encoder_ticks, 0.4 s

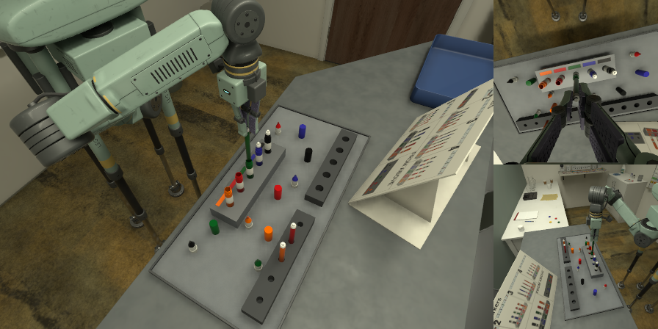R joints 54 118 -59 109 -52 106 -111, 581 74 232, 0 0 -100, 0 100 0, 9. Torso joints 574. Base. Camera 934 -261 707, -46 42 -78, 73 69 -5
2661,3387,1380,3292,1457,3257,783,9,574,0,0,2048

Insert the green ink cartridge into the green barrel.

2670,3374,1356,3326,1441,3226,785,0,574,0,0,2048
